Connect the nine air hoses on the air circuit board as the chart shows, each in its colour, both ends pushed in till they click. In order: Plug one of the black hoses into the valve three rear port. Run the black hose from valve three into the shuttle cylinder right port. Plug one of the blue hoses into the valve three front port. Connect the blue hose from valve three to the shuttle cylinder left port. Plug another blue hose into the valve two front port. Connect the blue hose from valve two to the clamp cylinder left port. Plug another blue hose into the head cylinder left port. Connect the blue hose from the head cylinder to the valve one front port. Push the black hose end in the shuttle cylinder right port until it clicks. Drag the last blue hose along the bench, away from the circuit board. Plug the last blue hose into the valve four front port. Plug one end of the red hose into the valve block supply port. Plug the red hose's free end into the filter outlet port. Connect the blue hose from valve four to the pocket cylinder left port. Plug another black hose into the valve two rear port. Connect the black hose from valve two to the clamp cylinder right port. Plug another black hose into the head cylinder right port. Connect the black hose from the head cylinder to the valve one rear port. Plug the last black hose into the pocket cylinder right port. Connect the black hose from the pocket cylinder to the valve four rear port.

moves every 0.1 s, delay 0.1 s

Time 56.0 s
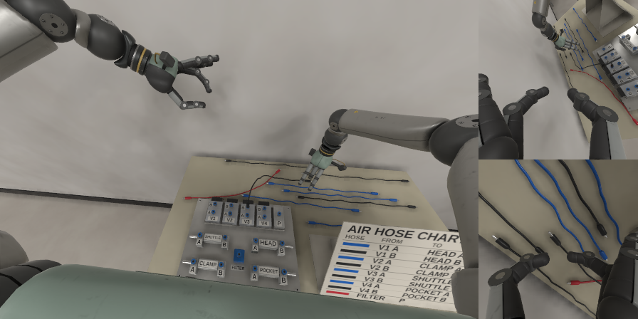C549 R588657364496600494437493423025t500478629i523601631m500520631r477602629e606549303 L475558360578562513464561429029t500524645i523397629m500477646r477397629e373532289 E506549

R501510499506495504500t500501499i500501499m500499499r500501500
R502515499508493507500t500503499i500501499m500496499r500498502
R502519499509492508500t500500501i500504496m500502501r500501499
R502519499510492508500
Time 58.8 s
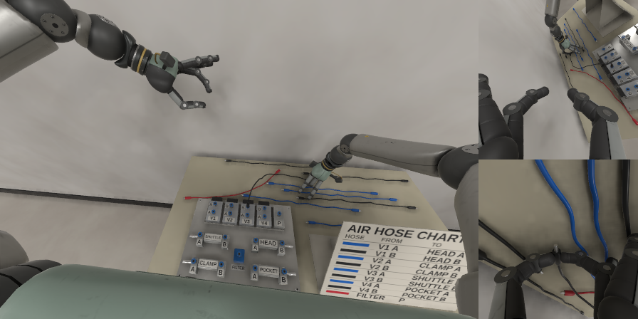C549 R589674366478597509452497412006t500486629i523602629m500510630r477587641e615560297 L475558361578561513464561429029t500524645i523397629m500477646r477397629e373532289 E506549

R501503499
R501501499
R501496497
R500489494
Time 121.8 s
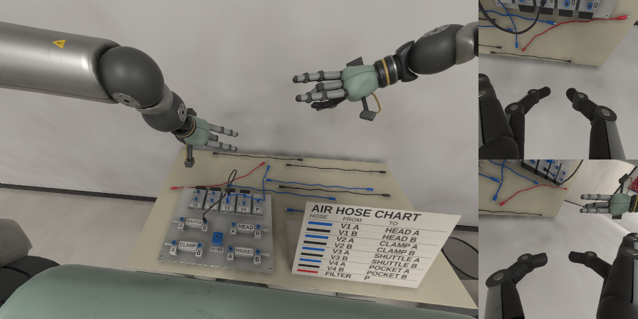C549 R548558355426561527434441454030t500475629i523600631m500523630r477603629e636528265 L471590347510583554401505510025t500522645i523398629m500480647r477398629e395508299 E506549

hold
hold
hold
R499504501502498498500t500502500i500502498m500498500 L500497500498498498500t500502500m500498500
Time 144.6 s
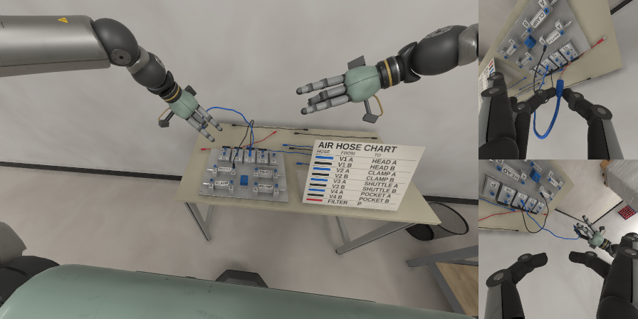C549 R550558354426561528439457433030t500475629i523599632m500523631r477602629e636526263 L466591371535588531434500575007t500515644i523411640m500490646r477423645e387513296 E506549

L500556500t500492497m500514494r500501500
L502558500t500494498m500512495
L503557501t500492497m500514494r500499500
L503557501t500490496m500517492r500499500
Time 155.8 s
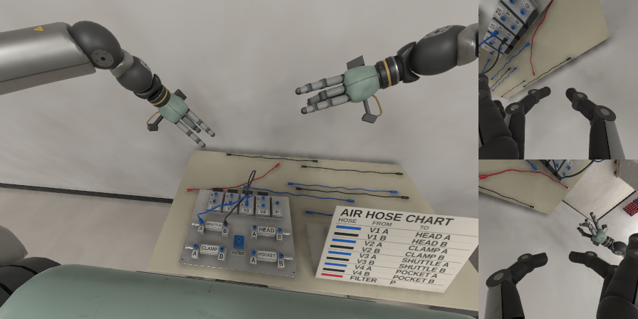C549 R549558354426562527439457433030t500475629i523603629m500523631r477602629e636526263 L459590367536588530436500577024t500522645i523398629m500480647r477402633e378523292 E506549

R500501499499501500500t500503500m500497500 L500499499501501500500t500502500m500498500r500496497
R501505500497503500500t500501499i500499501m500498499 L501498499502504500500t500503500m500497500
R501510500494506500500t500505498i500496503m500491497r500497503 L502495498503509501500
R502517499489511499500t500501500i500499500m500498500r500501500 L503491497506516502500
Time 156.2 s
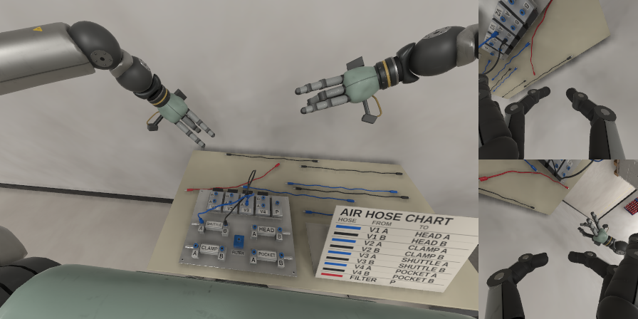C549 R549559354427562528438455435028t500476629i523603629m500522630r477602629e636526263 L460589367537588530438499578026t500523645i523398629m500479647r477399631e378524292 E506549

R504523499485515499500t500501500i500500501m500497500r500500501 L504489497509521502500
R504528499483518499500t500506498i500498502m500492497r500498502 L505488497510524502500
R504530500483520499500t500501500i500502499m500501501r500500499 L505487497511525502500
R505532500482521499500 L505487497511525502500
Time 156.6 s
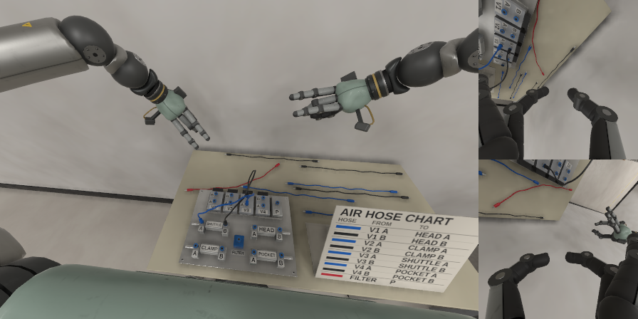C549 R551569355433568529427445460021t500479628i523601630m500517629r477601630e636528265 L462585366543586529463488592029t500524645i523398629m500477647r477397629e377523291 E506549

R505532500482521498500t500499501e494500511 L506488496512525502500e499496497
R505533500482521498500t500499501e493498513 L506488496513525502500e499496496
R505532501483522498500r500502498 L505487496513524501500e499498497
R506533500484522497500 L505487497513524501500
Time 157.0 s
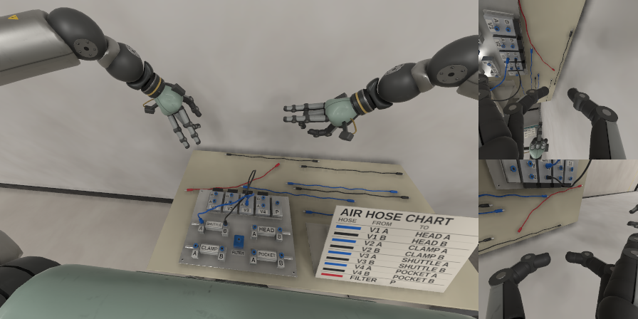C549 R553584355444578528419441500021t500480629i523603629m500518630r477598633e634528269 L464580365550582526500470595030t500524645i523398629m500477647r477397629e376522289 E506549

R506534500485522497500r500502498 L505487497514524501500
R505534501485522496500r500505495 L505488497515523501500
R505535501485523496500 L506487496516523501500
R505535501486524495500 L506487496516523501500
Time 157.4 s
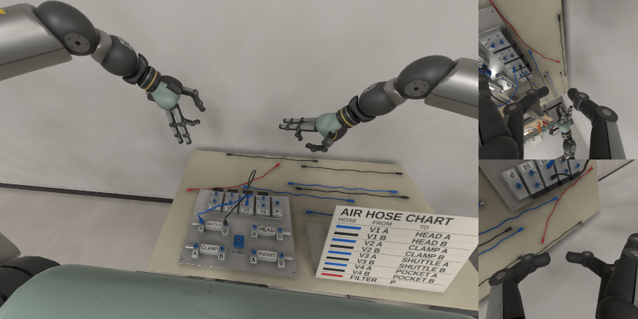C549 R556599356456586525424449540022t500479629i523603629m500519630r477597634e631530276 L467575364558578523532452581030t500524645i523398629m500477647r477397629e375522288 E506549

R506535501488524495500e486504521 L505488497516523501500
R506537500488524495500e484504522 L506487497517523500500
R506537500489524494500 L506488496517522500500
R506537501489524493500 L505488496518522500500
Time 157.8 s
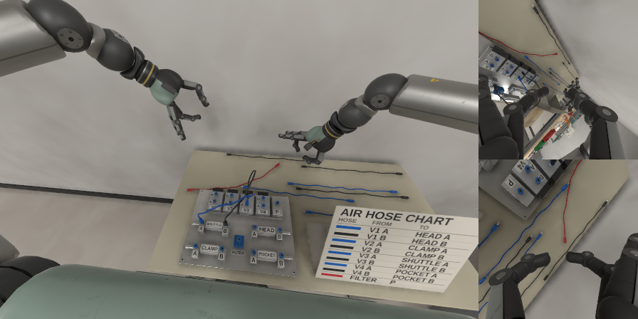C549 R559615357471593520442466574022t500479629i523603629m500519630r477598633e625532284 L469570363565573521557436551030t500524645i523398629m500477647r477397629e374522286 E506549

R506537502490524493500 L505487496518522500500e500496498
R506539501492525493500r500502498 L506488497518521500500
R506541501493525492500 L507487496519521500500
R506541501494522492500r500505496 L506488496520521500500
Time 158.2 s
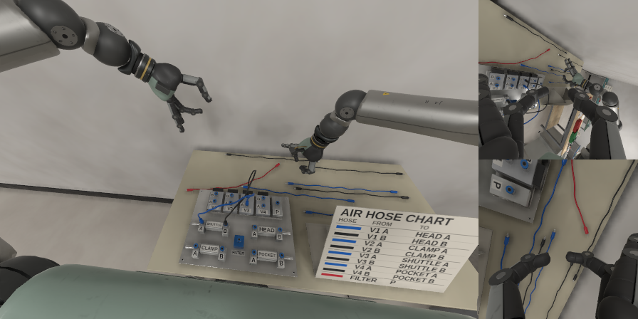C549 R562632358487598513471483594022t500479629i523603629m500519630r477598633e617538294 L472564362571569517568427512030t500525645i523398629m500477647r477397629e374521285 E506549

R505540500495518493500e477519520 L505488497520520499500
R503537500497512496500e481519515 L505488497518518499500
R501530500499507498500e487516510 L505490496515515499500
R501521498500503499500e493512506 L504493497511510500500
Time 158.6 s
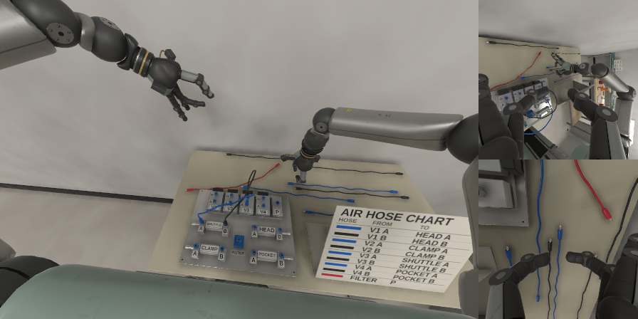C549 R564650358499600507497493600022t500479629i523603629m500519630r477601631e608546302 L474559361576563515564430470030t500525645i523398629m500477647r477397629e374521284 E506549

R501512498e496508503 L503496497507506500500
R501505499e498505502
Re499503501
hold
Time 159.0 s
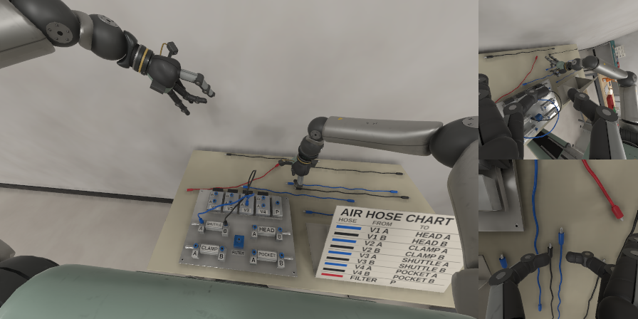C549 R564657358500600507499493600022t500479629i523603629m500519630r477602630e606550303 L475558360578562514560434456030t500525645i523398629m500477647r477397629e374520284 E506549

L500500499500500500500
hold
L501499498
L501499498
hold
L501499498
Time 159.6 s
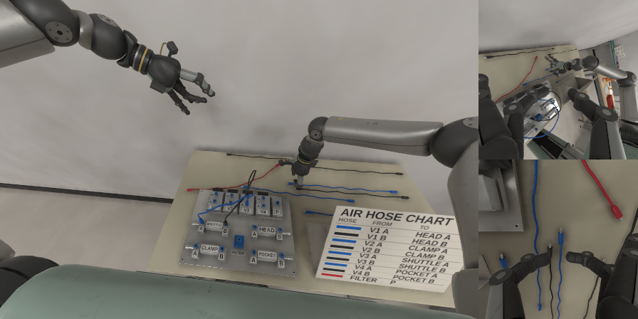C549 R564657359500600507499493600022t500479629i523603629m500519630r477602630e606550303 L475557361578562514560434456030t500525645i523398629m500477647r477397629e374520284 E506549

R501499499 L502499498
hold
hold
hold
R500505500501501500500
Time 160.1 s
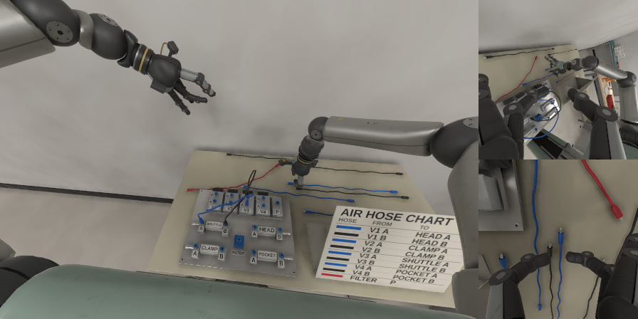C549 R564657359500600507499493600022t500479629i523603629m500519630r477602630e607550303 L476557360578562514560434456030t500525645i523398629m500477647r477397629e374520284 E506549

R500511501502502500500
R499518503502503500500
R498522506503504500500
R498523505503504500500
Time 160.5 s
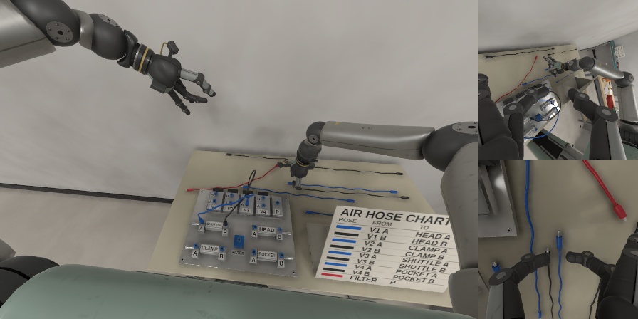C549 R564663360500600509503491600022t500479629i523603629m500519630r477602630e606553304 L476557360578562514560434456030t500525645i523398629m500477647r477397629e374520284 E506549

R498520503
R499517500502501500500
R501514499
R501510498
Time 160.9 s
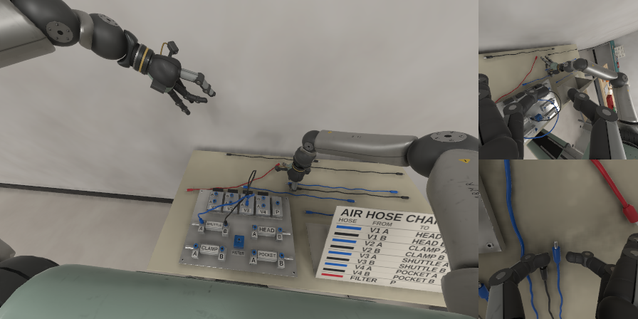C549 R563672362501599512506488599022t500479629i523603629m500519630r477602630e603559304 L476557360578562514560434456030t500525645i523398629m500477647r477397629e374520284 E506549

R500506499t500502500m500498500
R500503500t500505500m500495500
R501502499
Rm500495500
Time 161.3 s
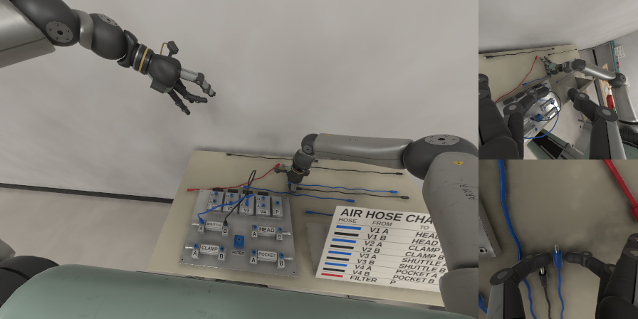C549 R563674362501599512506488599017t500482628i523603629m500516631r477602630e603562305 L476557360578561514560434456030t500525645i523398629m500477647r477397629e374520284 E506549

Rt500503501m500495500
Rm500495500
Rt500503501m500495500
Rt500501499m500496498
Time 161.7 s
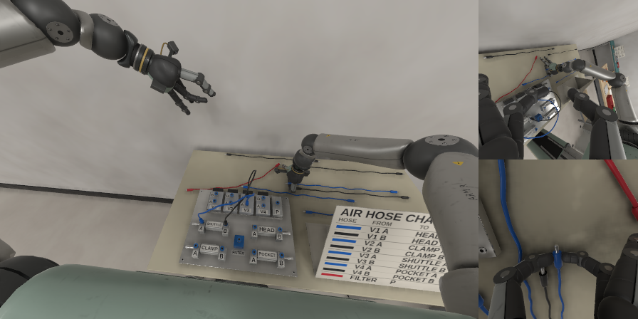C549 R563674362501599512506488599009t500485629i523603629m500512631r477602630e603562305 L476557361578561514560434456030t500525645i523398629m500477647r477397629e374520284 E506549

Rt500506496i500497503m500487492r500498501
Rt500512492i500494505m500479485r500495504
Rt500513491i500492506m500478483r500493506
Rt500515491i500493505m500478484r500494505
R500498498i500494505m500478485r500496503e496497503
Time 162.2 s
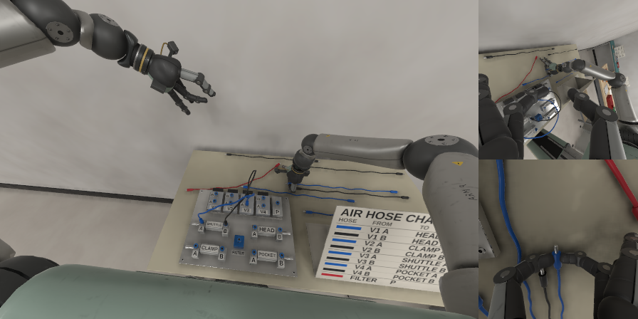C549 R563675362501599512506488599005t500486627i523598633m500509629r477595636e603562304 L476557360578562514560434456030t500525645i523398629m500477647r477397629e374520284 E506549

R500495499t500514492i500493504r500496503
R500489500500500500500i500493504
R501482499i500493504m500477484
R500473499500499500500i500493504r500498501
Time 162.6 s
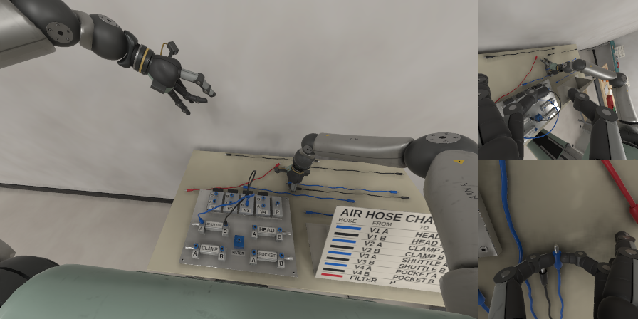C549 R563673362501599512506488599005t500487627i523589639m500509630r477590639e603560305 L476558360578562514560434456030t500525645i523398629m500477647r477397629e374520284 E506549

R499466499500498500500i500493504
R497465501501493500500i500493504
R494468502502487501500i500494503r500498501e503479498
R490473504502480501500r500496502
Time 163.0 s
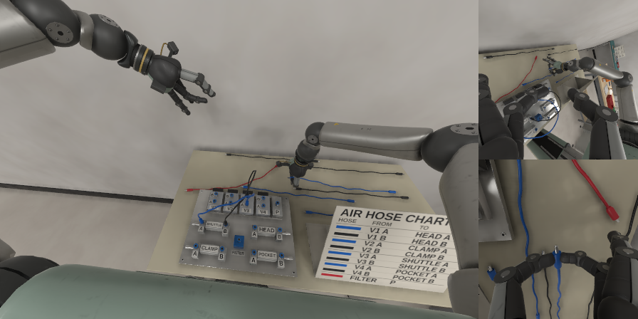C549 R563662362500599513503487599005t500487628i523583643m500509630r477588640e606553303 L476558360578561514560434456030t500525645i523398629m500477647r477397629e374520284 E506549

R488477505503474501500
R486480505504471501500r500496502
R486480505505471501500r500496502
R486481505506471501500e499486499
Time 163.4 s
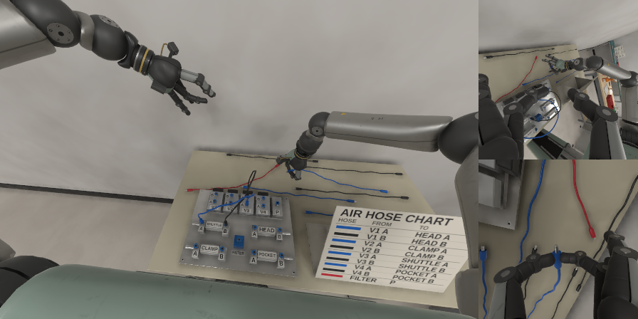C549 R557650364494598517467482593005t500487628i523578645m500509630r477584642e607546302 L476558360578561514560434456030t500525645i523398629m500477647r477397629e374521284 E506549

R487481505506471500500r500496502
R486480505507471500500
R485481506508471500500
R486481506508471499500
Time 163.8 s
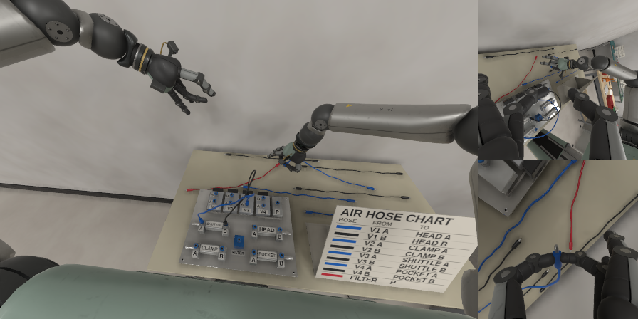C549 R551641367485597521431475567005t500487628i523578645m500509630r477580644e607539302 L476557360578561514560434456030t500525645i523398629m500477647r477397629e374520284 E506549

R486481505509472499500e498487499
R486481505510472499500e497486499
R487481505510472498500
R487482505510473498500
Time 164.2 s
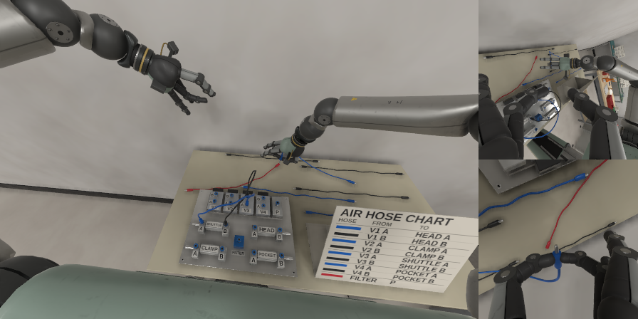C549 R545634370478594525411470534005t500487628i523578645m500509630r477580645e607534300 L476558360578562514560434456030t500525645i523398629m500477647r477397629e374520284 E506549

R486482505511473498500
R487482505512474498500
R488482505512475497500
R487481506513475497500e495487499
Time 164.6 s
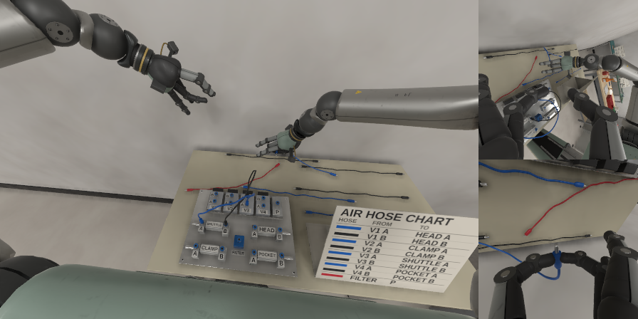C549 R538626373469590530405472485005t500487628i523578645m500509630r477580645e607530299 L476557360578561514560434456030t500525645i523398629m500477647r477397629e374520284 E506549

R486482505513475497500e494488500
R487482505514475496500
R487482505514475496500
R488482504515475495500e499498500
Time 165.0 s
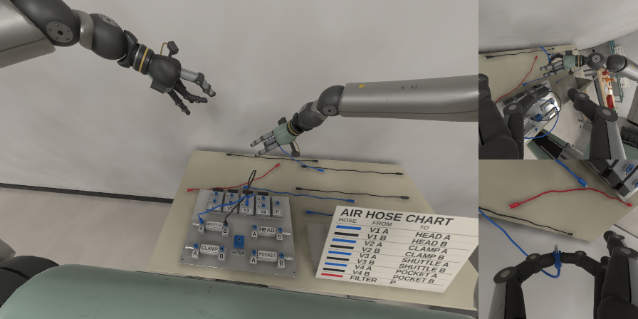C549 R532618376462586534417484447005t500487628i523578645m500509630r477580645e606525299 L476557360578561514560434456030t500525645i523398629m500477647r477397629e374520284 E506549

R489483503515476495500e502502499 L501500498
R490484501516476495500 L504502498
R492485499516476495500 L509506497
R495488495516477495500 L517514496501500502500
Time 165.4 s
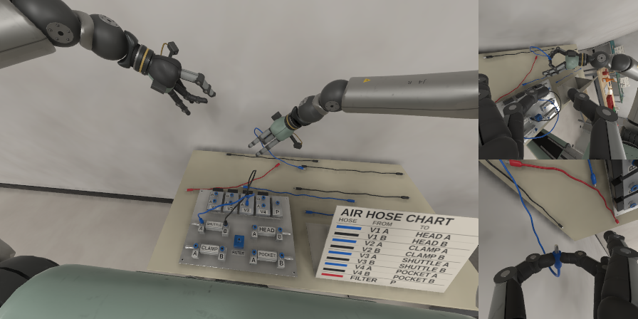C549 R526611377455581538442506419005t500487628i523578645m500509630r477580645e607523297 L476558360578561514560434456030t500525645i523398629m500477647r477397629e374520284 E506549

R498491490517477494500e512504493 L525523495
R503494484518477494500e518507489 L533530494501500502500
R507497480518477494500e522511486 L538535494501500502500
R509499478518478494500e523512484 L539536493
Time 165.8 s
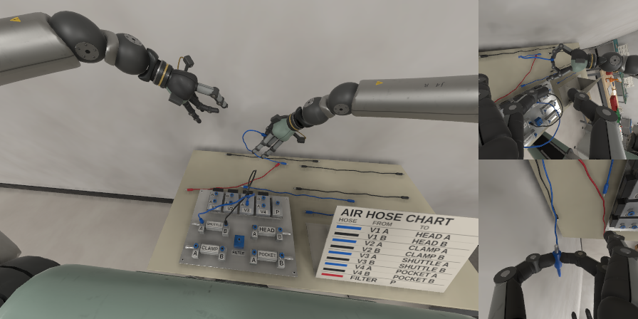C549 R525607374449575541474532409005t500487628i523578645m500509630r477580645e613523293 L486568359576563514562435455030t500525645i523398629m500477647r477397629e378521290 E506549

R508499477519478494500e523512482 L538537493500500499500
R508499478518480494500e522514482 L536534494
R506499480516483494500e519514484 L534533495500500498500
R505499485512487495500e512509489 L532530497500500498500
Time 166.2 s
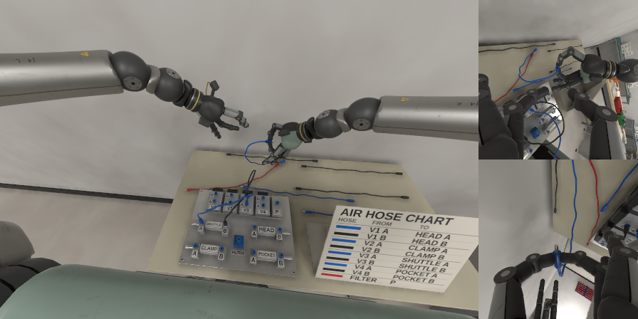C549 R528606365442569544506557418005t500487628i523578645m500509630r477580645e622528285 L502583357576563513562435455030t500525645i523398629m500477647r477397629e385524300 E506549

R503499490508491497500e507505493 L529527499499499498500
R501499495 L525521502
L521517502
L515511501501500500500
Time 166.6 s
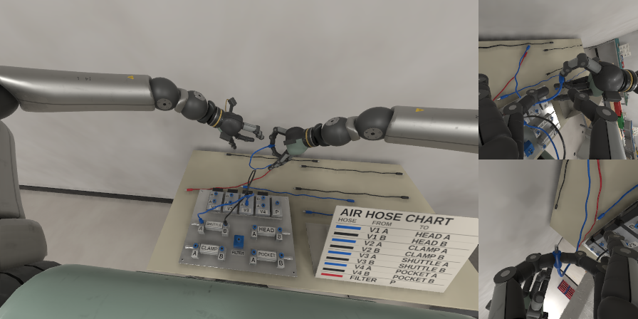C549 R530606361440566544520567428005t500487628i523578645m500509630r477580645e627531281 L515596357578562513560433456030t500525645i523398629m500477647r477397629e395529310 E506549

L510507500
R499499498
L500501499
hold
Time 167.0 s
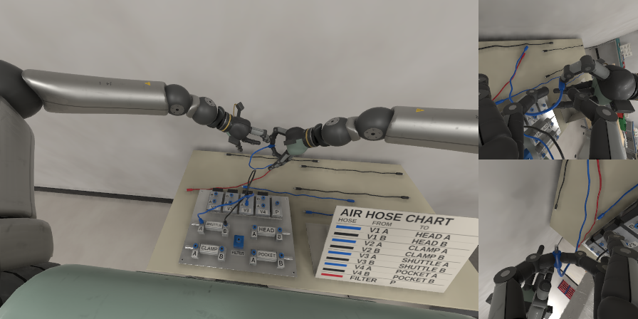C549 R530606361440566544520566428005t500487628i523578645m500509630r477580645e627531281 L521599357578561513560434456030t500525645i523398629m500477647r477397629e399530313 E506549

L499499499
hold
hold
L499499499
L498499499
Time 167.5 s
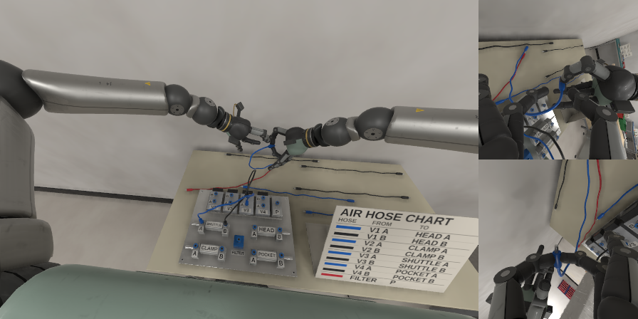C549 R530606361440566544520566428005t500487628i523578645m500509630r477580645e627531281 L520599358578561514560434456030t500525645i523398629m500477647r477397629e399530313 E506549

hold
hold
hold
L503501498
L506503497
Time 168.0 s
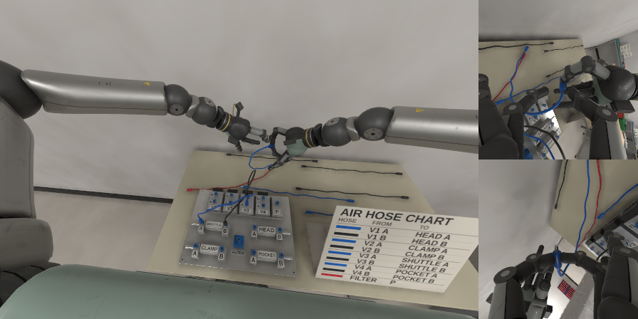C549 R530606361440566544520566428005t500487628i523578645m500509630r477580645e627531281 L520599358578561514560434456030t500525645i523398629m500477647r477397629e399530313 E506549

L510505496e511500506
L512506496
L512506497
L510506499
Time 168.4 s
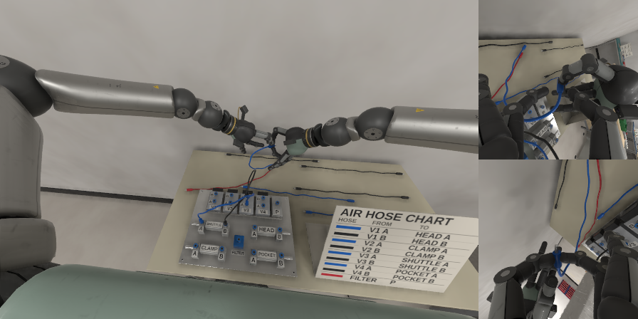C549 R530606361440566544520566428005t500487628i523578645m500509630r477580645e627531281 L525602356578562513560434456030t500525645i523398629m500477647r477397629e402530315 E506549

L507504499
L504503499
hold
hold
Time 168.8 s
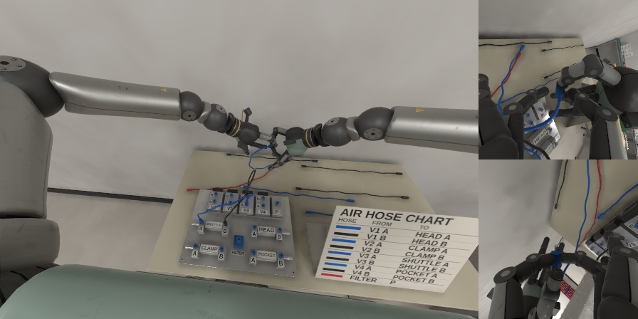C549 R530606361440566544520566428005t500487628i523578645m500509630r477580645e627531281 L528604357578561513560434456030t500525645i523398629m500477647r477397629e405532317 E506549

Lt500497500m500503500
Lt500494500m500506500
hold
Lt500494500m500506500
Lt500494500m500506500
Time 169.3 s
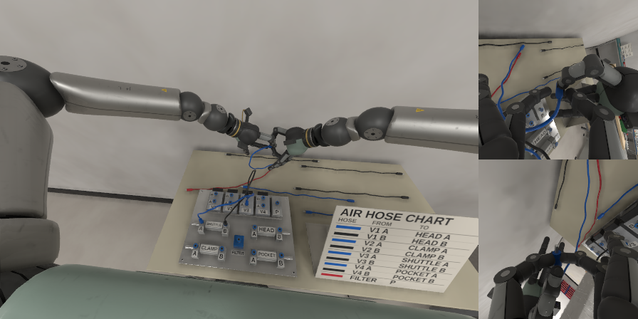C549 R530606361440566544520566428005t500487628i523578645m500509630r477580645e627531281 L528604357578561514560434456020t500520645i523398629m500482647r477397629e405532317 E506549

Lt500494500m500506500
Lt500494500m500506500
Lt500500499m500506499
Lt500498499m500502499
Lt500492496i500502502m500511495r500502502
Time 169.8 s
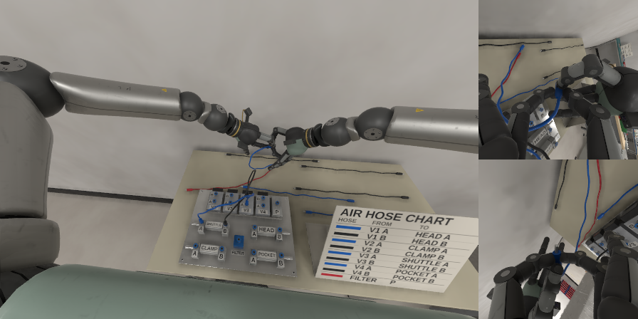C549 R530606361440566544520566428005t500487628i523578645m500509630r477580645e627531281 L528604357578561513560434456010t500515646i523398629m500488647r477397629e405532317 E506549

Lt500485494i500505504m500519491r500506505
Lt500480492i500506505m500525487
Lt500482492i500506505r500506505
Li500506505r500506505
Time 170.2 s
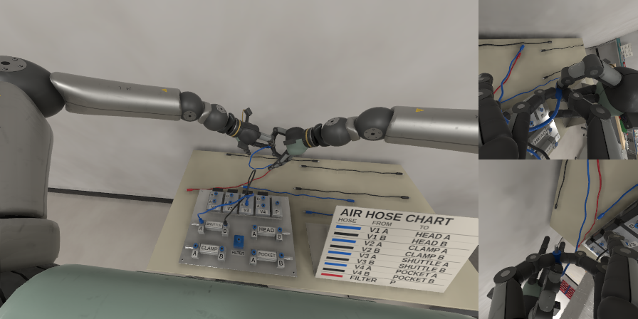C549 R530606361440566544520566428005t500487628i523578645m500509630r477580645e627531281 L528604357578561514560434456007t500514645i523402633m500490646r477402633e405532317 E506549

Lt500488495i500507505m500517492r500506505
Lt500492497i500507505m500511495r500507505
Li500507504
Rt500510494m500482488r500499500 Li500507504
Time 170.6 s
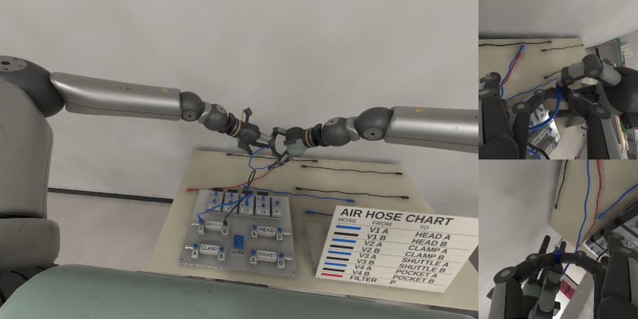C549 R530606361440566544520566428005t500487628i523578645m500509630r477580645e627531281 L528604357578561514560434456007t500514645i523409638m500489646r477409639e405532317 E506549

Rt500504498m500493496 Li500507504r500504502
Rt500499500m500499500r500501500 Li500507504r500504502
Rm500501500r500501500 Li500507504r500504503
Li500506503r500505503
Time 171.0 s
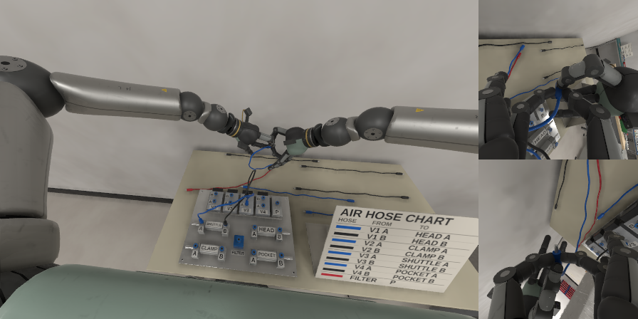C549 R530606361440566544520566428007t500485628i523578645m500510631r477580645e627531281 L528604357578561514560434456008t500514645i523417643m500489647r477414641e405532317 E506549

Rt500499499m500500499
Rt500497499m500502499 Lr500499499
Rt500492501i500508496m500508500r500507496 Lr500499499
Rt500488501i500514492m500513500r500513493 Lr500500499
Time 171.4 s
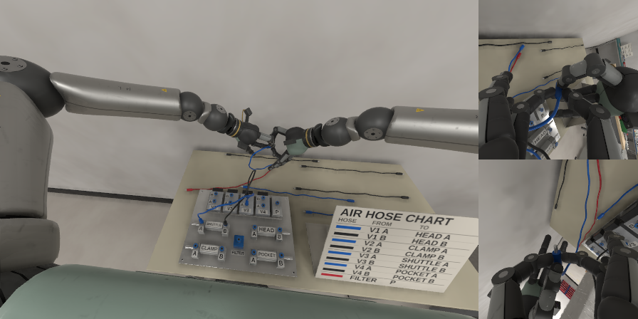C549 R530606361440566544520566428011t500483628i523578645m500512630r477580645e627531281 L528604357578561514560434456008t500514645i523422645m500489647r477417643e405532317 E506549

Rt500491501i500517490m500511500r500517489
Rt500496500i500513491m500506500r500515489 Lr500503501
Ri500511492r500509493 Lr500505502
Ri500508493r500507494
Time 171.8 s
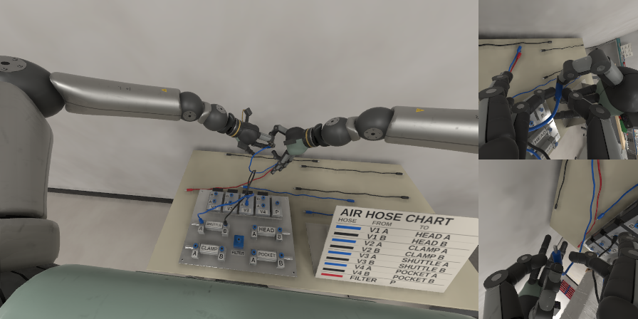C549 R530606361440566544520566428031t500475628i523595635m500523630r477597634e627531281 L528604357578561514560434456007t500514645i523422645m500489647r477419643e405532317 E506549

Ri500506495
Rt500500501
hold
Ri500501499r500501499
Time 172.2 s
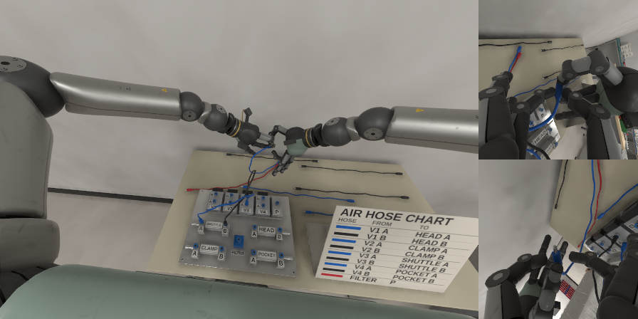C549 R530606361440566544520566428031t500475629i523601630m500523630r477602630e627531281 L528604357578561514560434456007t500514645i523422645m500489647r477422645e405532317 E506549

R500499499
R501500500
R505501502
R510502504
